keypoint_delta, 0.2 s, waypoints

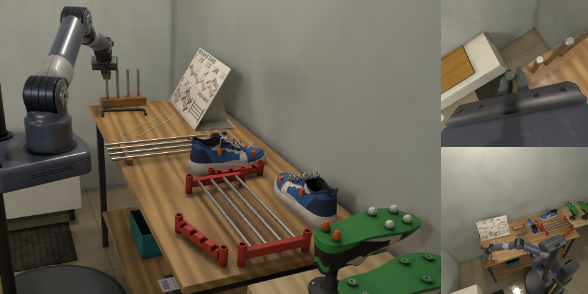R -495 619 2205, -7 80 60, 99 0 12, 12. Base. Camera 765, 2 39 92, 100 -5 0

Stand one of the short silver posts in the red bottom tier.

R503465493513500502490500499 B500500500
